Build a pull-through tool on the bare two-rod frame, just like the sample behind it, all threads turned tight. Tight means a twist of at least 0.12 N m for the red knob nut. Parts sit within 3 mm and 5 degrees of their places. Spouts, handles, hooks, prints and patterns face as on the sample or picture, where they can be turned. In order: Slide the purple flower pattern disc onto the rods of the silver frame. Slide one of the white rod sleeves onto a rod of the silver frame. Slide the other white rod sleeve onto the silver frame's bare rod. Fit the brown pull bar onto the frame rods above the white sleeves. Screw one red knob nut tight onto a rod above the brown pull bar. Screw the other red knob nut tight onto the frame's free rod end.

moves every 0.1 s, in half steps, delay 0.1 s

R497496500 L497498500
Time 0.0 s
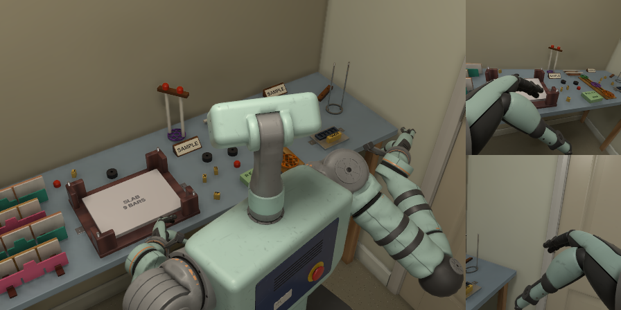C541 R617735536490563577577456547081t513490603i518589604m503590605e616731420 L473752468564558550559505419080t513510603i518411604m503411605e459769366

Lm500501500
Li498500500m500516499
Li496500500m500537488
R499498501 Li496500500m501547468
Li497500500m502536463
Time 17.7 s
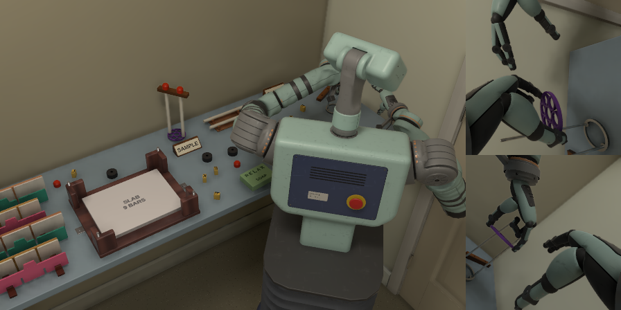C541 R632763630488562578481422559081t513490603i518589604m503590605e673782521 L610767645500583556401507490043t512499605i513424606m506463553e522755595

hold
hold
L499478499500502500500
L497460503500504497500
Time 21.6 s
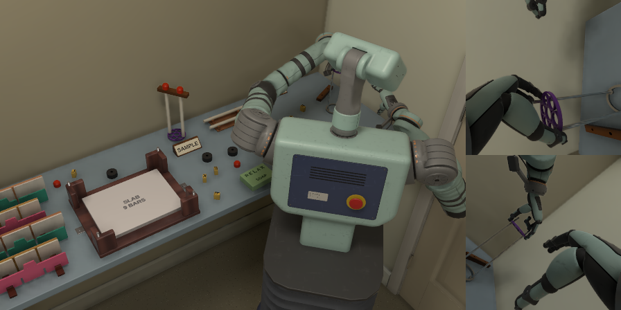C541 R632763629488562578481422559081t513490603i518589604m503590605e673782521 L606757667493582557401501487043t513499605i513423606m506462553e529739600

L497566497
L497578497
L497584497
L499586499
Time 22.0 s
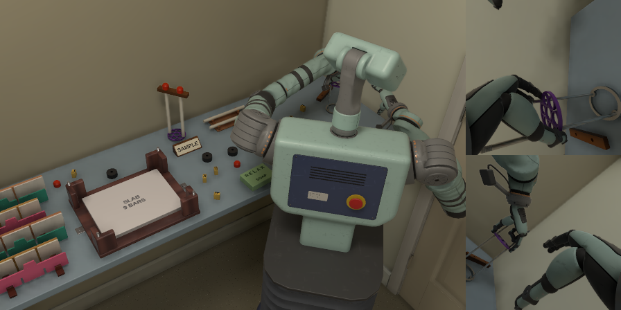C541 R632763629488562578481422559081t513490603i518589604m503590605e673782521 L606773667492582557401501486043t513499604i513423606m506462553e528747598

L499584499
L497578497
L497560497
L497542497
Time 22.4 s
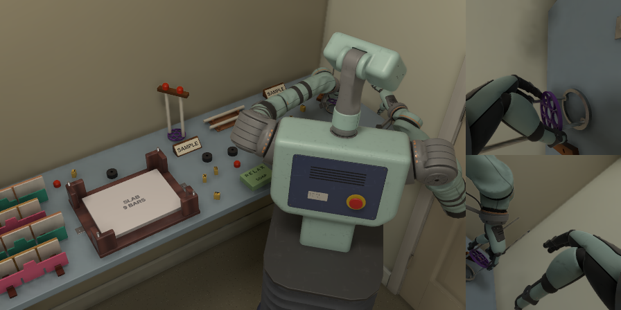C541 R632763630488562578481422559081t513490603i518589604m503590605e673782521 L605791667492582557401501486043t513499604i513423606m506462553e529754594

L499530496
L500522497
L499518499
L497516497
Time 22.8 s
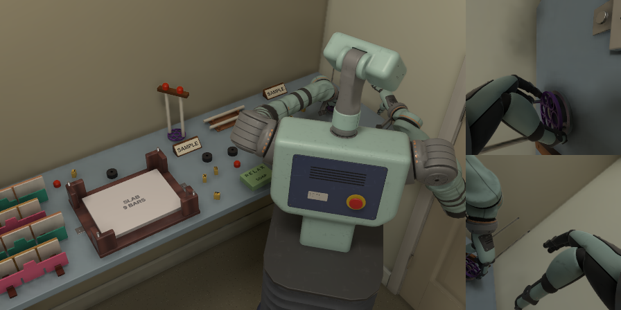C541 R632763629488562578481422559081t513490603i518589604m503590605e673782521 L606798667492582557401501486043t513499604i513423606m506462553e531757592

L497510497
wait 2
Lt500491500i500509500
Lt500497500i500503500
Lt500501500i500499500
Lt500501500i500499500
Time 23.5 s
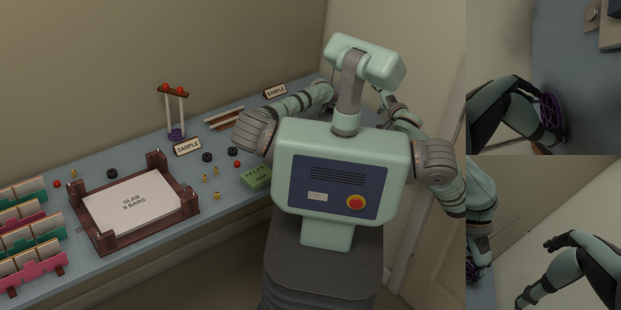C541 R632763630488562578481422559081t513490603i518589604m503590605e673782521 L606800667492582557401501486046t513500604i512422605m506462553e531758592

Lt500502500i500498500
Lt500502500i500498500
Lt500505500i500495500m500501501
Lt501509499i501491499m500501504
Lm500500505
Lt500505499m500500505
Lm500500505
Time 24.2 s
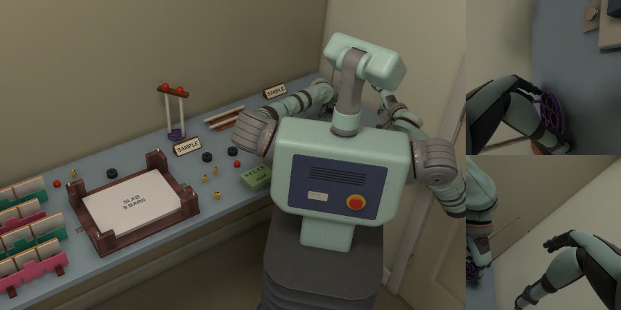C541 R632763629488562578481422559081t513490603i518589604m503590605e673782521 L606800667492582557401501486060t513510603i513412604m506463557e531758592

Lm500501504
Lm500501503
Lm500500502
hold
hold
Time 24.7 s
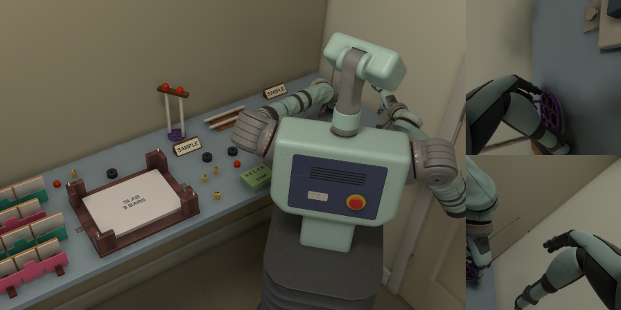C541 R632763629488562578481422559081t513490603i518589604m503590605e673782521 L606800667492582557401501486060t512511603i513411604m506463562e531758592

hold
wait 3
L499478484
L502458470
L503444460
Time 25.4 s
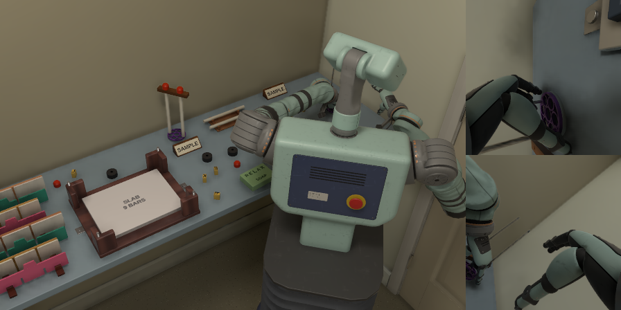C541 R632763630488562578481422559081t513490603i518589604m503590605e673782521 L606799666492582557401501486061t512511603i513411604m506463562e530758592

L505438456
L503446463
L502460473
L500478486
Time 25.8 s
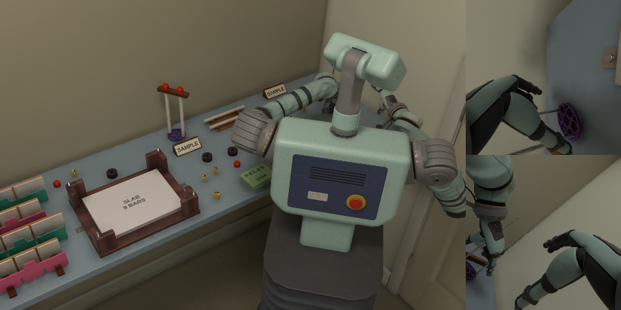C541 R632763629488561578481422559081t513490603i518589604m503590605e673782521 L607787658492582557401501486061t512511603i513411604m506463562e526759592

hold
hold
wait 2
Li501500500m499500504
Li503499500m499497519
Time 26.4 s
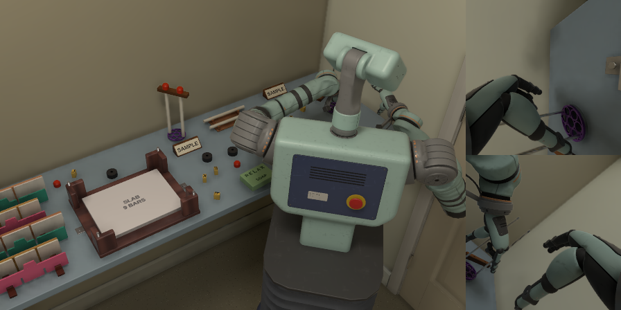C541 R632763630488562578481422559081t513490603i518589604m503590605e673782521 L607785656492582557401501486061t512511603i513411604m506463562e525759592

Li505499500m499478536
Li506499500m500457537
Lm500455523
Li502500500m502466507
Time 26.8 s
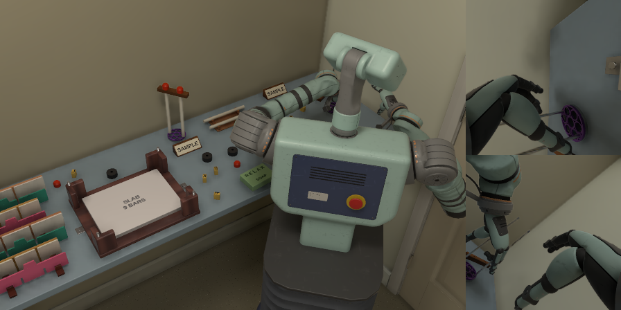C541 R632763629488562578481422559081t513490603i518589604m503590605e673782521 L607785656492582557401501486070t512511603i518411604m504445598e525759592

Lm501483500
hold
Lm500497500
L497494497t500492501i500505501m500504500
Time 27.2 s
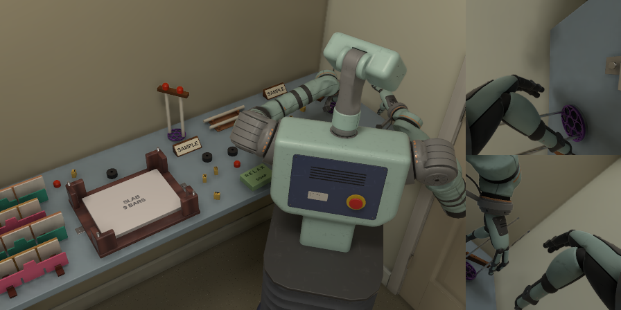C541 R632763629488562578481422559081t513490603i518589604m503590605e673782521 L607785656492582557401501486080t512511603i520411604m505411605e525759592

L489478491497498500500t500487501i500511501m500510500
L478458483494494500500t500484501i500514501m500513500
L466436474490488501500t500486500i500512500m500513500
L459422470486486503500t500487500i500511500m500513500
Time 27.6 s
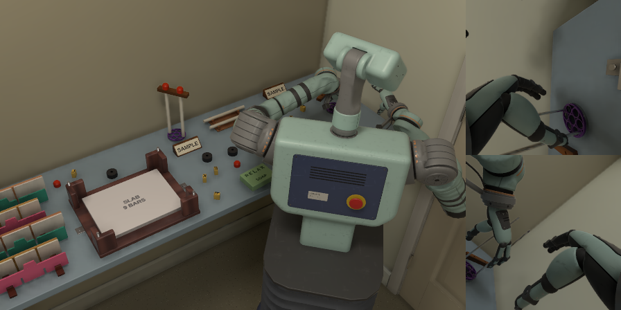C541 R632763630488562578481422559081t513490603i518589604m503590605e673782521 L605781655491583555401500484066t513499604i520422606m505420605e523758593

L452414468486482503500t500487500i500511500m500512500
L450412468486478503500t500489500i500511500m500512500
L448414470487474504500t500496500i500507500m500510500
L448420472489470506500t500497500i500506500m500505500
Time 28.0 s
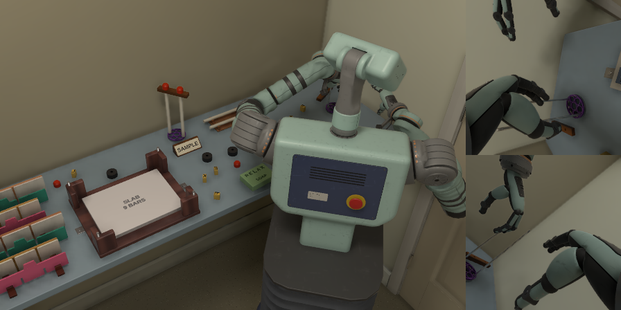C541 R632763629488562578481422559081t513490603i518589604m503590605e673782521 L595764648483588545404497471036t513484604i520435606m505435605e519753596

L447422474490468507500t500498500m500503500
L448428475493466507500t501491499i500506499m500503499
L448436478494466506500t500499500i500501500m500501500
L447442479494464506500t500494499i500504499m500503499
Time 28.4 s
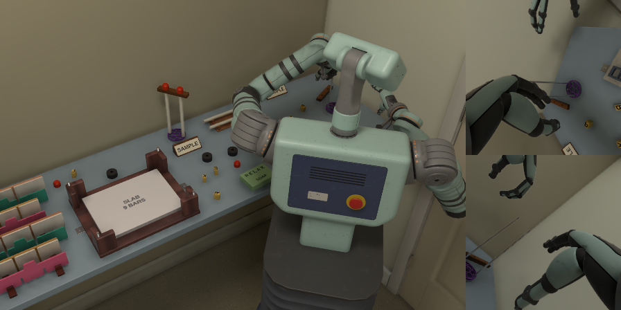C541 R632763630488562578481422559081t513490603i518589604m503590605e673782521 L583748642471589534414491450026t513480604i520442605m505441605e515743600

L446448482497464506500t500502500i500498500m500500501
L449454485500464506500
L448462487501464504500t500503501
L449466488503464503500
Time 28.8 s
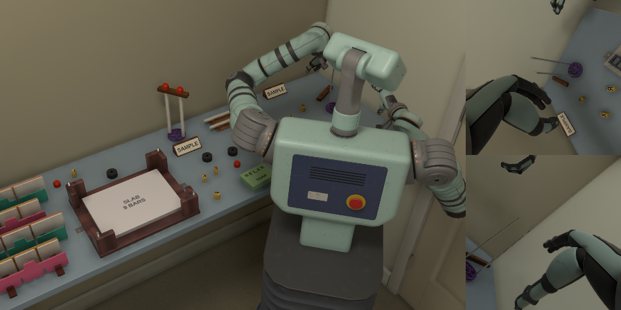C541 R632763630488562578481422559081t513490603i518589604m503590605e673782521 L572737638460589523430487430023t513478604i520442605m505442605e509730602

L449472488503464503500e459424495
L448478489504464501500e458428491
L446482491506466500500
L448488492507466499500
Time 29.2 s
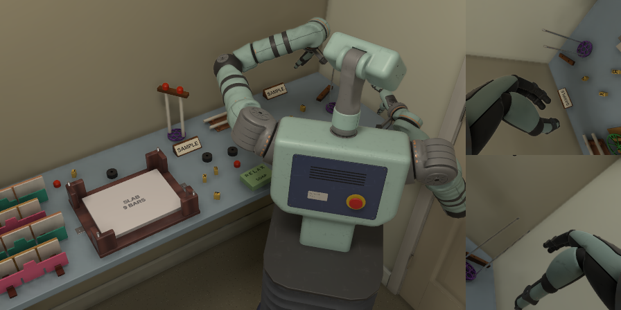C541 R632763629488561578481422559081t513490603i518589604m503590605e673782521 L560731636453587514452488413026t513480605i520441605m505442605e500714601

L446494494509466497500e462452481
L445500495509466497500
L445506495510466496500
L445512498511468494500
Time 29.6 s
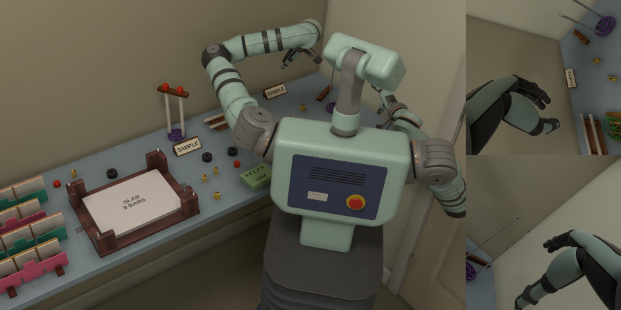C541 R632763630488562578481422559081t513490603i518589604m503590605e673782521 L548731635452587507476495403026t513480605i520441605m505442605e491704597

L443520499511470494500
L443528499511470492500
L442534501514470489500
L441540502516470487500
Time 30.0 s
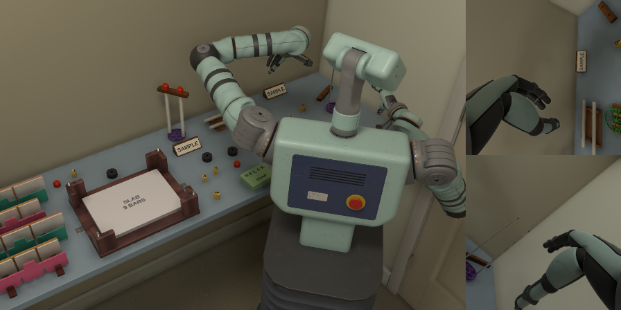C541 R632763630488562578481422559081t513490603i518589604m503590605e673782521 L536736635455589504500504400026t513480605i520441605m505442605e482702593

L441550502514472486500
L441556502513474485500e456542475
L442564503514474483500e452544471
L442572503514476480500e458542468
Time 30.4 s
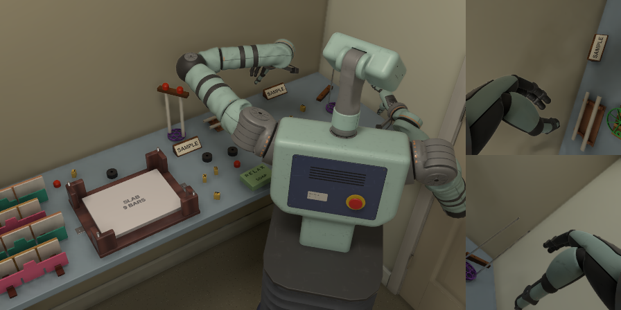C541 R632763629488562578481422559081t513490603i518589604m503590605e673782521 L523747636465593505522514403026t513480605i520441605m505442605e472708587

L441578505516478479500e455546463
L442580506517478478500
L443584508516480476500
L446584508514482478500
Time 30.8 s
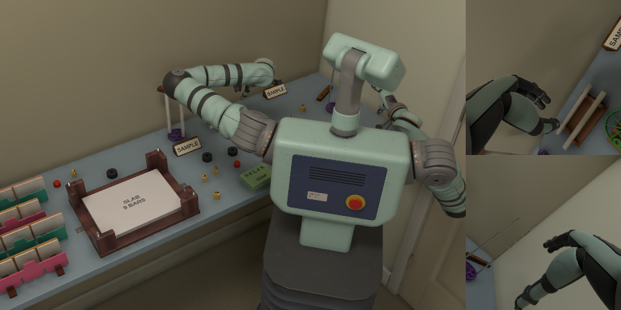C541 R632763629488562578481422559081t513490603i518589604m503590605e673782521 L511765638479597511542519411026t513480605i520441605m505442605e462717579

L460584508512488486500
L476578510507492493500
L489560508
L496540504
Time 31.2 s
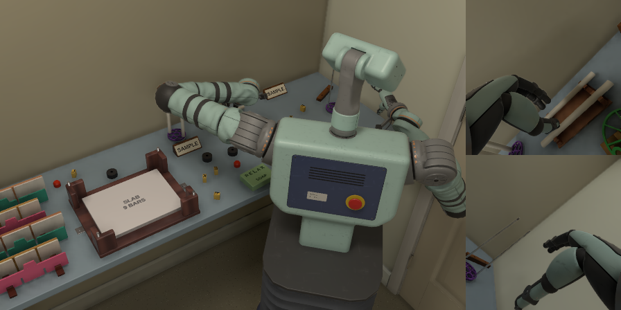C541 R631763629488562578481422559081t513490603i518589604m503590605e673782521 L502784641489598517553521418026t513480605i520441605m505442605e458725574

L499518501
hold
hold
hold
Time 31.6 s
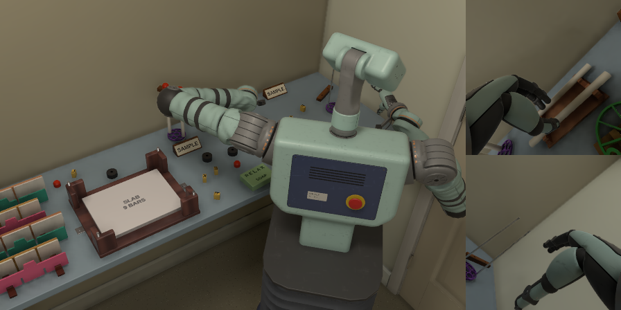C541 R632763630488562578481422559081t513490603i518589604m503590605e673782521 L501790642489598517553521418026t513480605i520441605m505442605e459728575

hold
L503496497
L504496499
hold
hold
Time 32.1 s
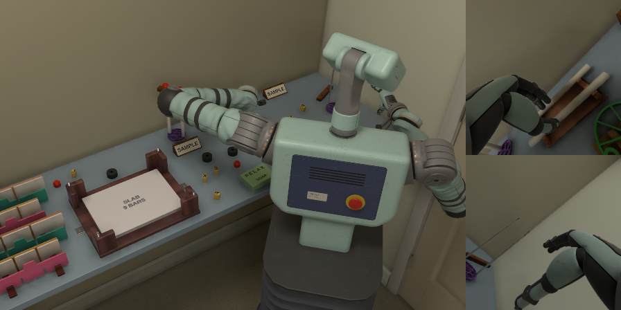C541 R632763630488562578481422559081t513490603i518589604m503590605e673782521 L501790642489598517553521418026t513480605i520441605m505442605e459728575

hold
L499512499
L496526499
L494532500
L496528501
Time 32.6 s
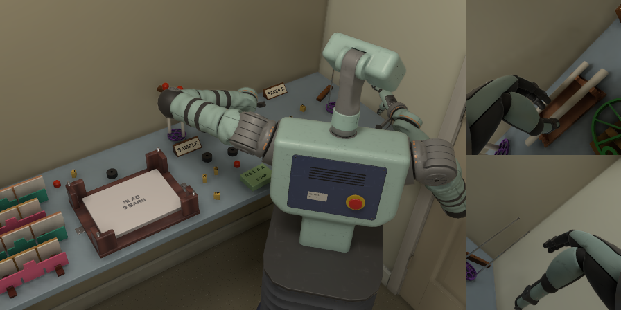C541 R632763630488562578481422559081t513490603i518589604m503590605e673782521 L501793642489598517553521418026t513480605i520441605m505442605e459730575

L500514500
hold
hold
hold
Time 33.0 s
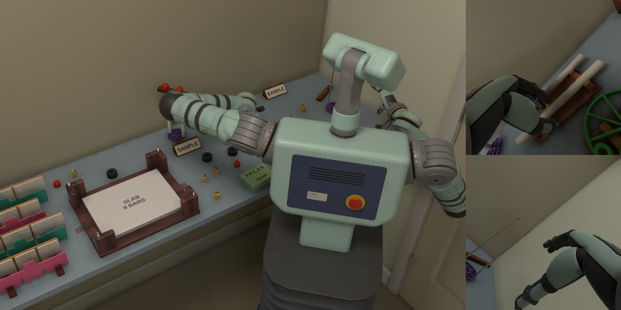C541 R632763630488562578481422559081t513490603i518589604m503590605e673782521 L501797642489598517553521418026t513480605i520441605m505442605e460732575

Lt500494500i500504500m500505500
hold
Lt500494500i500504500m500506500
Lt500495500i500504500m500506500
Lt500495500i500504500m500506500
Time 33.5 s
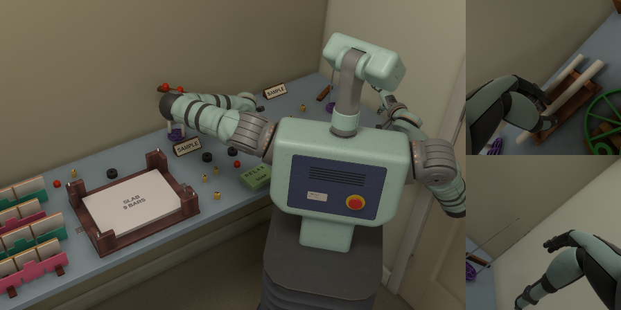C541 R632763630488562578481422559081t513490603i518589604m503590605e673782521 L501797642489598517553521418016t513475605i520445605m505447606e460732575

Lt500495500i500505500m500504500
Lt500495500i500505500m500500499
Lt500500499i500505500
Lt500496498i500501499m500505498
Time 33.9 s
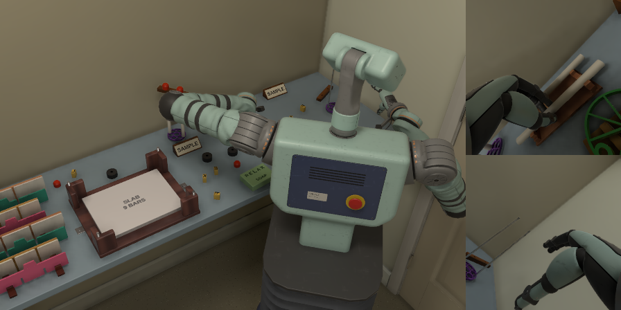C541 R632763630488562578481422559081t513490603i518589604m503590605e673782521 L501797642489598518553521418009t513471605i520449606m505449606e460732575

Lt500493497i499502498m500507498
Li499502499m500506499
hold
hold
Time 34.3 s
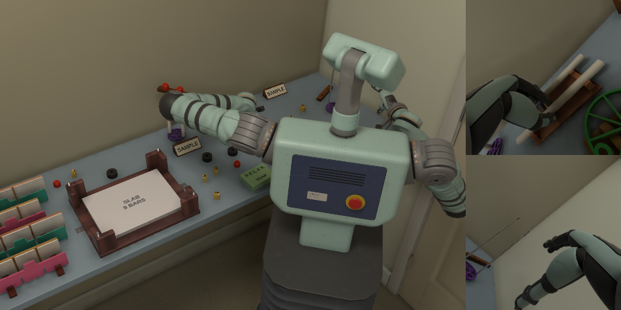C541 R632763630488562578481422559081t513490603i518589604m503590605e673782521 L500797642489598517553521418008t513470604i520449605m506450606e460732575

L501476499t501494499i500503499
L501452499
L500438497e494462500
L501432499501502501500
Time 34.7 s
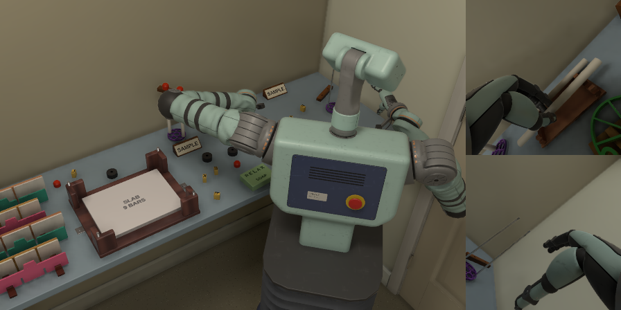C541 R632763630488562578481422559081t513490603i518589604m503590605e673782521 L501792642489598518553521418008t513471605i520450605m506451606e459730575

L506430497501504504500
L507430496501508507500
L511422494504514513500
L520412495507520518500
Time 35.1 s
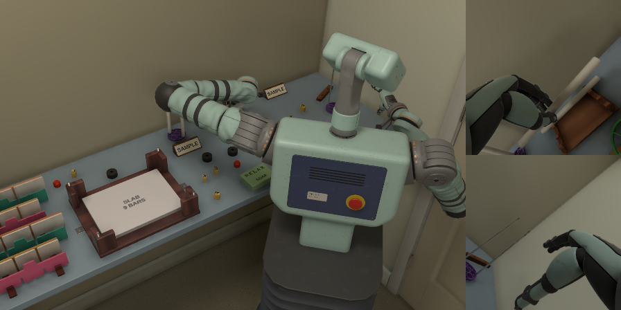C541 R632763630488562578481422559081t513490603i518589604m503590605e673782521 L501778642487597519549523416008t513471605i520450605m506451606e458722574

L524408493507524521500
L524408493508524523500
L524410496508526523500
L527412499505526523500
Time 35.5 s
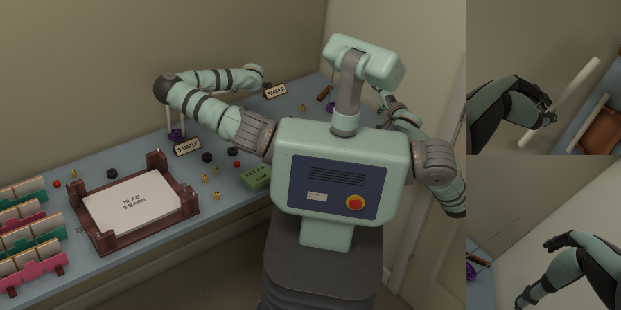C541 R632763630488562578481422559081t513490603i518589604m503590605e673782521 L505759641476593527530534411008t513471605i520450605m506451606e457715573

L525416503505526523500
L527420507505526523500
L528424512504526524500e513480510
L530428513504526524500e511482511
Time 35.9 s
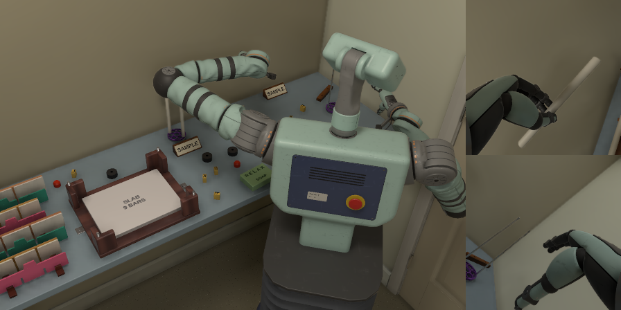C541 R632763630488562578481422559081t513490603i518589604m503590605e673782521 L511740643466587537505541409008t513471605i520450605m506451606e458709573

L532432516505526523500e514486514
L534436520505526523500e518490519
L535440522504526524500
L536444523504526524500
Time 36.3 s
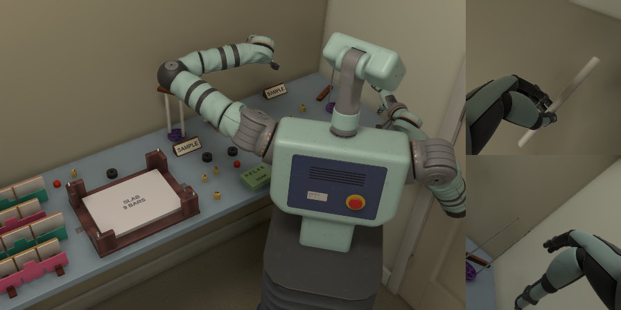C541 R632763629488562578481422559081t513490603i518589604m503590605e673782521 L517726647460579547480542412008t513471605i520450605m506451606e461706576

L541448525504526524500
L542452526505526523500
L546456527507526524500
L549462528507528524500
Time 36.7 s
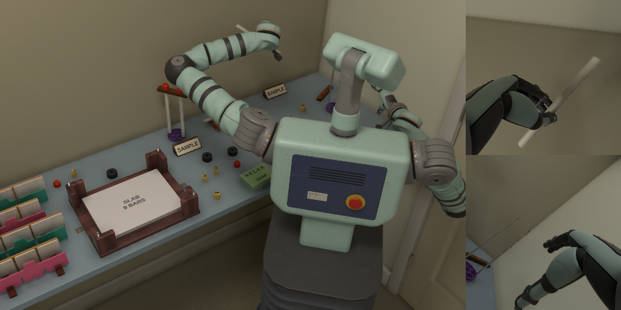C541 R632763630488562578481422559081t513490603i518589604m503590605e673782521 L526714654456570557456538419008t513471605i520450605m506451606e467705582

L553468526508528523500
L555472525508526523500
L559478523508524523500
L563482522511526523500
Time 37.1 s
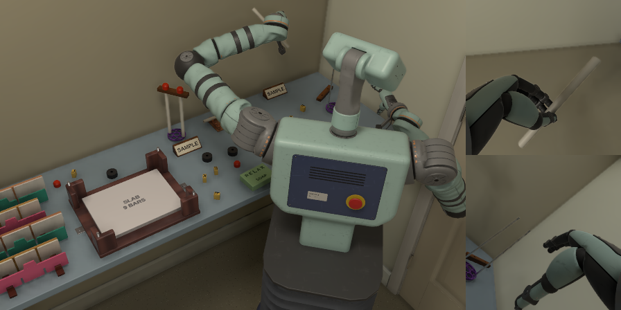C541 R632763630488562578481422559081t513490603i518589604m503590605e673782521 L537707660457559569434532432008t513471605i520450605m506451606e474705588

L569488519514526523500
L572492517514524523500
L576498512515524521500e544504525
L578504508515524521500
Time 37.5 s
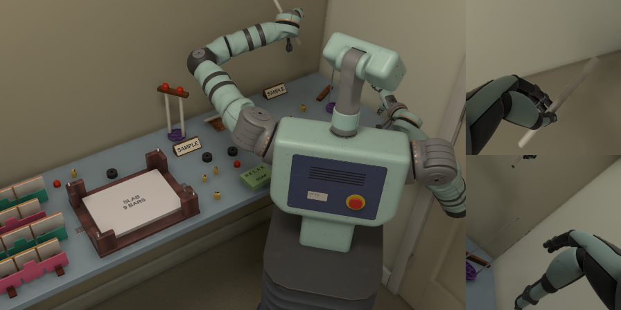C541 R632763630488562578481422559081t513490603i518589604m503590605e673782521 L552704666462545581418524448008t514471605i520450605m506451606e483706594

L581506505518522521500
L583512500520520520500
L588518496521520521500
L591522490521520521500
